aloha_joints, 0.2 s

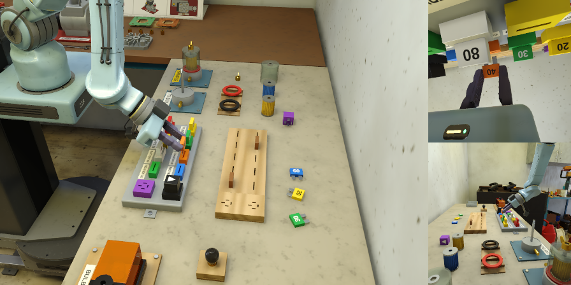R joints 19 44 -26 124 -39 -62 46, 528 -265 76, 77 0 -64, -1 100 -1, 27. Torso joints 507. Camera 709 -975 620, -11 79 -61, 99 14 0
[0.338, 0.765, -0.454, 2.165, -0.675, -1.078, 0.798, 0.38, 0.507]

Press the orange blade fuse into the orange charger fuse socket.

[0.338, 0.765, -0.454, 2.165, -0.675, -1.077, 0.798, 0.00, 0.507]
